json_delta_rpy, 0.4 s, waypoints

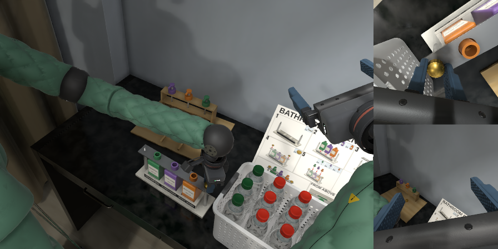R 582 -511 630, 71 67 -21, 68 -59 43, 110. L 569 -327 138, -1 0 -100, 62 78 -1, 27. Base. Camera 129 -574 896, 55 44 -71, 66 -75 5

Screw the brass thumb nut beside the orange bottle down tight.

{"right": {"position": {"x": 0.2, "y": 0.0, "z": 0.0}, "rotation": {"roll": -0.1, "pitch": 0.0, "yaw": 0.0}}, "left": {"position": {"x": 0.4, "y": 0.4, "z": 0.4}, "rotation": {"roll": 0.4, "pitch": -0.5, "yaw": -56.1}, "grip": 0.00}}
